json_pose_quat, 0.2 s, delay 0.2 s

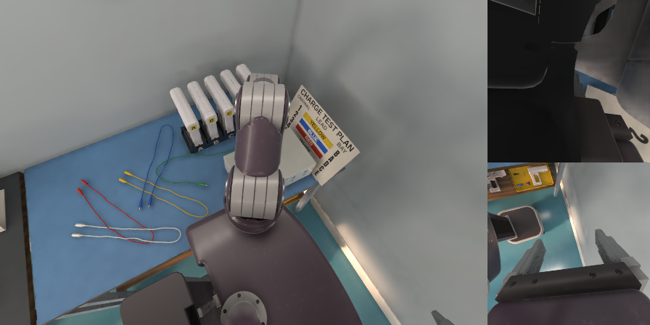R 303 -167 452, 32 29 -90, 95 -11 30, 94. L 345 605 54, 29 33 -90, 95 0 31, 10. Base. Head 63 63. Camera -30 56 932, 21 41 -89, 89 -45 0
{"right": {"position": [0.303, -0.167, 0.452], "rotation": [0.004, 0.710, 0.668, 0.223], "gripper": 0.094}, "left": {"position": [0.345, 0.605, 0.054], "rotation": [0.009, -0.671, -0.706, -0.229], "gripper": 0.010}, "base": [0.000, 0.000, 0.000], "head": [1.100, 1.099]}

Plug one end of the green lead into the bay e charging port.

{"left": {"position": [0.345, 0.614, 0.055], "rotation": [0.012, -0.668, -0.708, -0.230], "gripper": 0.000}}
